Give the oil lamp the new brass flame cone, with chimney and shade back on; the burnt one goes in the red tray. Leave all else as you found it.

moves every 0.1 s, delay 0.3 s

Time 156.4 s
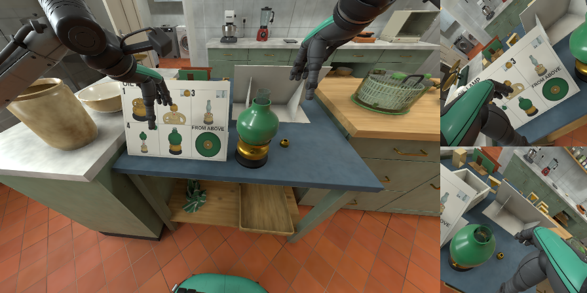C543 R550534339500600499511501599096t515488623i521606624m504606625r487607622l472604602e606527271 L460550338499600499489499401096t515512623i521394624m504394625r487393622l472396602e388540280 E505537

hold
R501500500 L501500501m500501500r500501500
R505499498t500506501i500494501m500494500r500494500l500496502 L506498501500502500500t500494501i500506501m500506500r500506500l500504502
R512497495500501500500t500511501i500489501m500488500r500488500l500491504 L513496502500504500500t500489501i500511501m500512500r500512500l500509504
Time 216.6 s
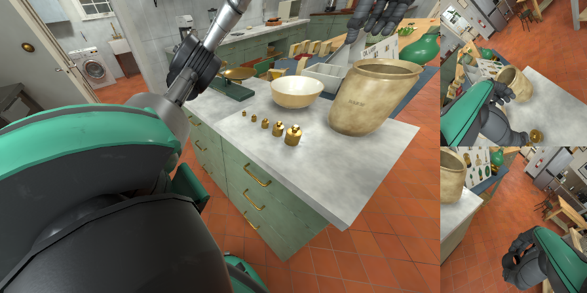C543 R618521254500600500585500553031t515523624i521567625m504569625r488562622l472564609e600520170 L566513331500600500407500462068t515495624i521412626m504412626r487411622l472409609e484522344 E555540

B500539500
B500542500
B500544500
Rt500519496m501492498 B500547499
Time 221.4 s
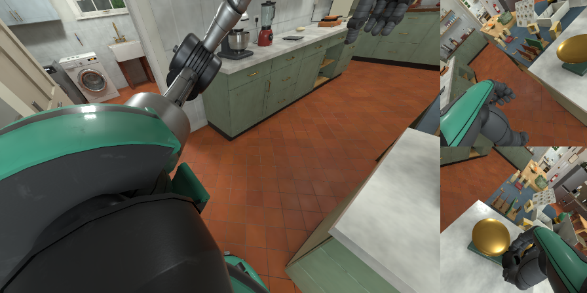C543 R618521254500600500585500553031t515523624i521567625m504569625r488562622l472564609e600520170 L566513331500600500407500462068t515495624i521412626m504412626r487411622l472409609e484522344 E555540

B500516500
B500513500
B500509500
Rt500519495 B500506500
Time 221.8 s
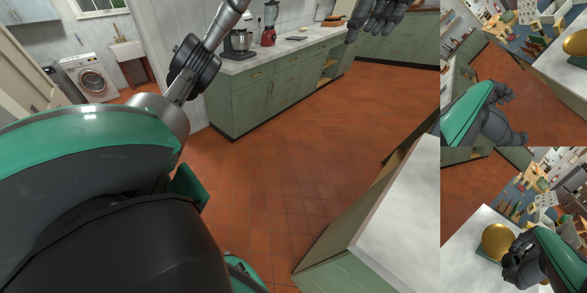C543 R618521254500600500585500553031t516523624i521567625m504569625r488562622l472564609e600520170 L566513331500600500407500462068t515495624i521412626m504412626r487411622l472409609e484522343 E555540

hold
hold
hold
hold
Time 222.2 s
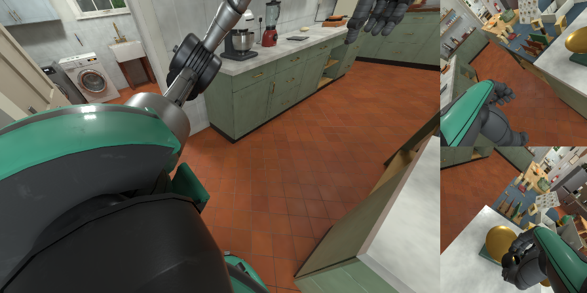C543 R618521254500600500585500553031t516523624i521567625m504569625r488562622l472564609e600520170 L566513331500600500407500462068t515495624i521412626m504412626r487411622l472409609e484522343 E555540

B500502496
B500506490
B499511482
B499515475
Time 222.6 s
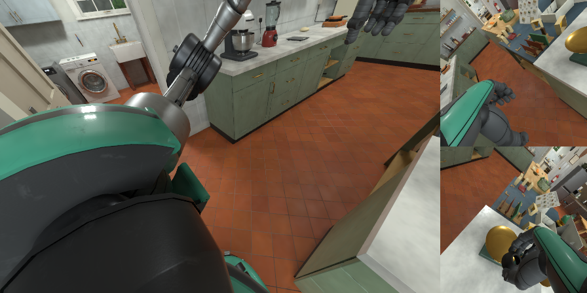C543 R618521254500600500585500553031t516522624i521567625m504569625r488562622l472564609e600520170 L566513331500600500407500462068t515495624i521412626m504412626r487411622l472409609e484522344 E555540

B499520468
B499524461
B499528454
B499531447
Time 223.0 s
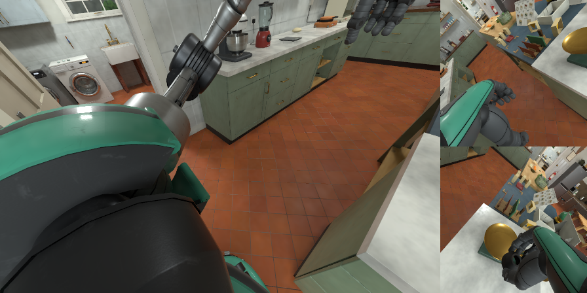C543 R618521254500600500585500553031t516522624i521567625m504569625r488562622l472564609e599520170 L566513331500600500407500462068t515495624i521412626m504412626r487411622l472409609e484522344 E555540

B499535442
B499538436
Rt499519495 B500542431
B500545427
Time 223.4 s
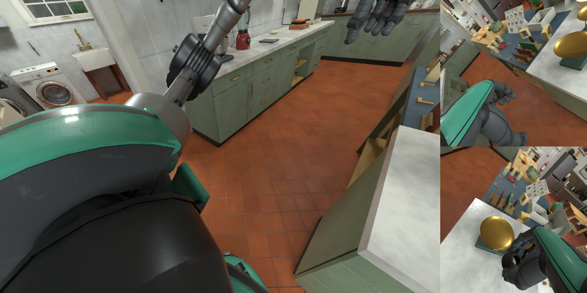C543 R618521254500600500585500553031t516522624i521567625m504569625r488562622l472564609e598520169 L566513331500600500407500462068t515495624i521412626m504412626r487411622l472409609e486522345 E555540

B500547423
B500548419
B500550416
B500552414
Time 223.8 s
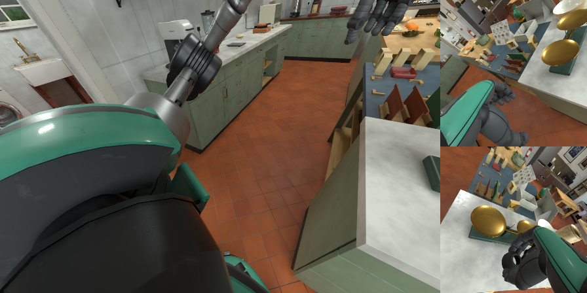C543 R618521254500600500585500553031t515522624i521567625m504569625r488562622l472564609e600520170 L566513331500600500407500462068t515495624i521412626m504412626r487411622l472409609e484522344 E555540

B500553412
B500554410
B500555410
B500554410
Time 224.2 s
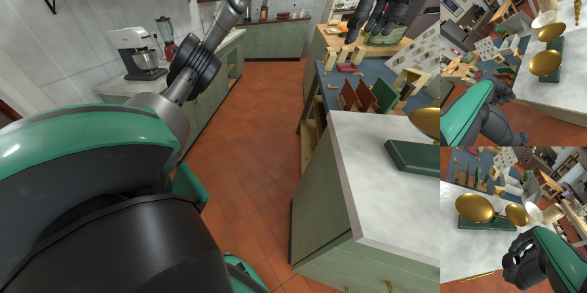C543 R618521254500600500585500553031t514522624i521567625m504569625r488562622l472564609e600520170 L566513331500600500407500462068t515495624i521412626m504412626r487411622l472409609e484522344 E555540

B500553411
B500553413
Rt502519495 B500552415
B500550417
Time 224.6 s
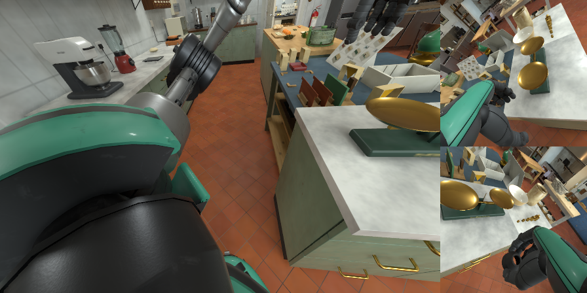C543 R618521254500600500585500553031t514522624i521567625m504569625r488562622l472564609e600520170 L566513331500600500407500462068t515495624i521412626m504412626r487411622l472409609e485522344 E555540

B500548420
B500546424
B500543428
B499541432
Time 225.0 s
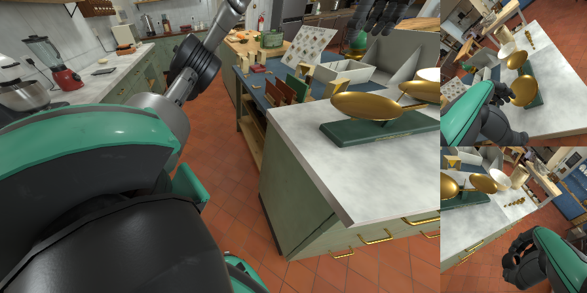C543 R618521254500600500585500553031t515522624i521567625m504569625r488562622l472564609e600520170 L566513331500600500407500462068t515495624i521412626m504412626r487411622l472409609e485522344 E555540

B499538438
B499534444
B499530450
B499526456
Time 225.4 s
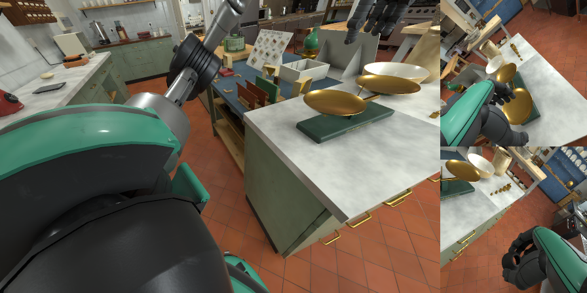C543 R618521254500600500585500553031t515522624i521567625m504569625r488562622l472564609e600520170 L566513331500600500407500462068t515495624i521412626m504412626r487411622l472409609e484522344 E555540

B499522463
B499518470
B499514477
B500510484
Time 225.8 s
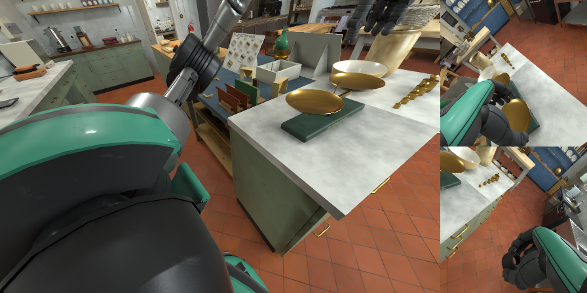C543 R618521254500600500585500553031t515522624i521567625m504569625r488562622l472564609e600520170 L566513331500600500407500462068t515495624i521412626m504412626r487411622l472409609e484522344 E555540

B500505492
B500503498
B500504501
B501508501
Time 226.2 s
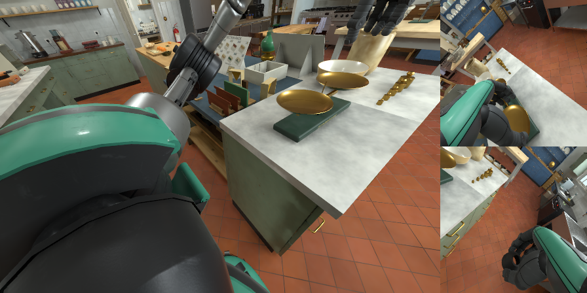C543 R618521254500600500585500553031t515522624i521567625m504569625r488562622l472564609e600520170 L566513331500600500407500462068t515495624i521412626m504412626r487411622l472409609e484522344 E555540

B502513502
B503518502
B504523503
B505527504
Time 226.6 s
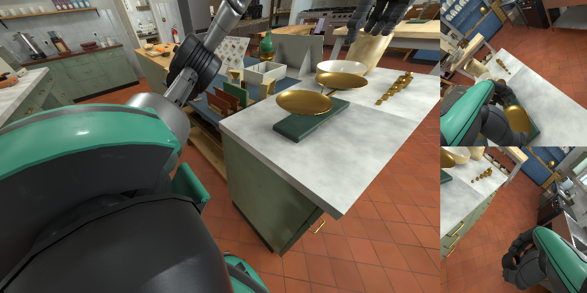C543 R618521254500600500585500553031t515522624i521567625m504569625r488562622l472564609e599520171 L566513331500600500407500462068t515495624i521412626m504412626r487411622l472409609e484522344 E555540

B505532504
B506536504
B506540505
B507543506
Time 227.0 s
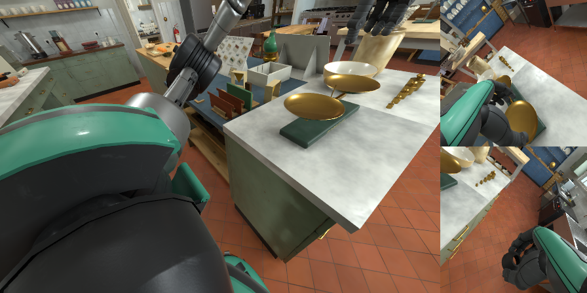C543 R618521254500600500585500553031t515522624i521567625m504569625r488562622l472564609e600520170 L566513331500600500407500462068t515495624i521412626m504412626r487411622l472409609e484522344 E555540

B507547506
B508551506
B509555507
B510559507
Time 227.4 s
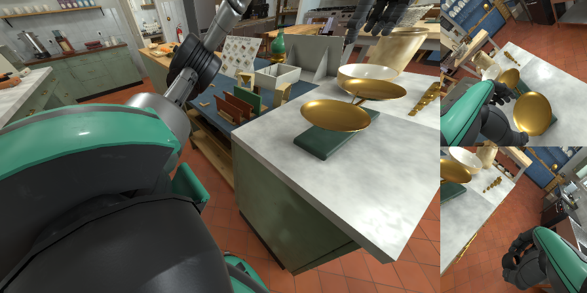C543 R618521254500600500585500553031t515522624i521567625m504569625r488562622l472564609e600520170 L566513331500600500407500462068t515495624i521412626m504412626r487411622l472409609e484522344 E555540

B510562508
B510564508
B510566508
B510569508
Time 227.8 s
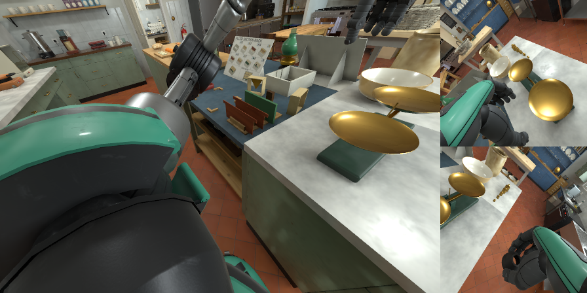C543 R618521254500600500585500553031t515522624i521567625m504569625r488562622l472564609e600520170 L566513331500600500407500462068t515495624i521412626m504412626r487411622l472409609e484522344 E555540

B511572509
B512574509
B512575509
B512576510
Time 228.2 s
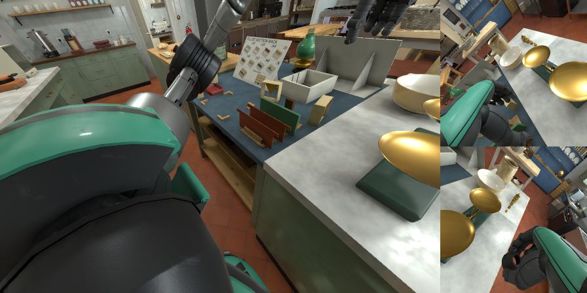C543 R618521254500600500585500553031t515522624i521567625m504569625r488562622l472564609e599520170 L566513331500600500407500462068t515495624i521412626m504412626r487411622l472409609e484522344 E555540

B512577510
B512579510
B512579510
B512580510
